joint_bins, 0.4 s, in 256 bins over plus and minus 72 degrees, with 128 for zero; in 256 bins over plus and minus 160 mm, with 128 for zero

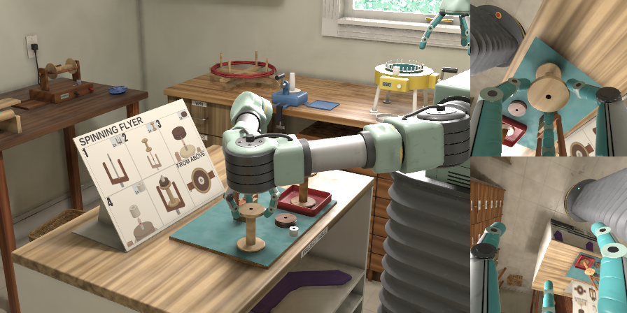R joints 6 125 17 106 -92 124 70, 305 -423 413, 0 0 -100, 0 100 0, 142, tips 0 -82 147, 71 41 147, -71 41 147. L joints 82 57 -82 113 -131 114 94, 449 293 114, 0 0 -100, 25 97 0, 66, tips 0 41 146, 36 -21 146, -36 -21 147. Torso joints 419. Base. Camera -394 1289 745, 62 -70 -36, -75 -67 0

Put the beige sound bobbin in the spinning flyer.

128 128 128 128 128 128 128 255 128 128 128 128 128 128 128 128 128 134 128 128 128 130 133 125 86 128 118 125 114 135 123 141 136 123 128 128 128 128
